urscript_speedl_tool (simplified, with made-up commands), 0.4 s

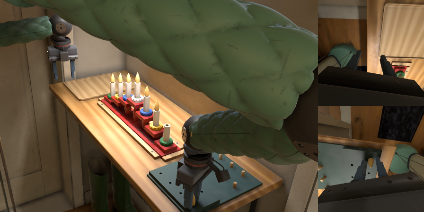R 121 648 708, 0 100 0, -58 0 -81, 28. L -358 577 1328, 0 100 0, 92 0 38, 56. Base. Camera 684, 2 47 88, 100 -5 0

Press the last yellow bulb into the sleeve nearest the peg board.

right: speedl(in_tool([0.000, -0.001, -0.001, 0.00, -0.01, 0.00]), a=5)
right: rq_move(255)
left: speedl(in_tool([0.000, -0.001, 0.000, 0.00, 0.00, 0.00]), a=5)
left: rq_move(125)
set_base([0.000, 0.000, 0.000])
